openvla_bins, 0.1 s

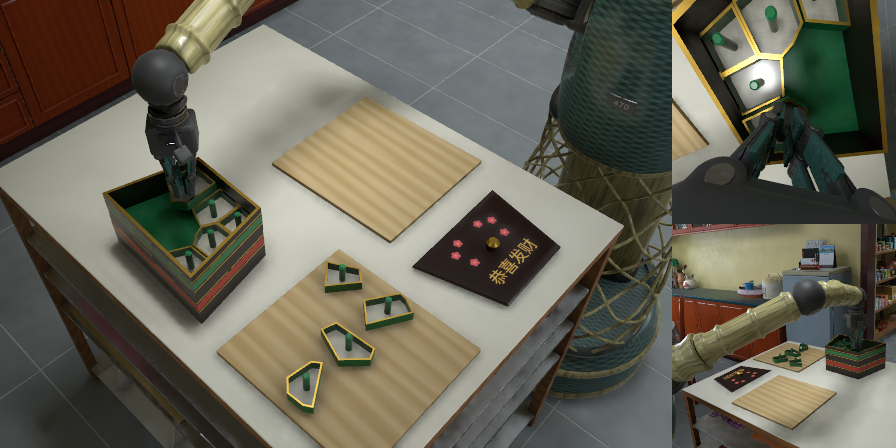R -277 -77 1288, 0 66 75, -99 8 -7, 11. Base. Camera 1049, 0 -67 -74

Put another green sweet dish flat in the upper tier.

129 129 130 128 128 128 0 128 128 128
